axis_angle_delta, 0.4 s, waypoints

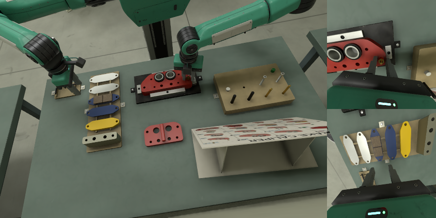R 409 -419 953, 0 0 -100, 99 -12 0, 41. L 446 34 862, 0 0 -100, 44 90 0, 26. Base. Camera 918 -126 1541, -46 2 -89, 25 96 -11

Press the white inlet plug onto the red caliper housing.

right position: 0.0 0.0 0.0
left position: 1.1 1.5 3.3; rotation: 0.03 0.00 1.00 1.9
base: 0.0 0.0 0.0
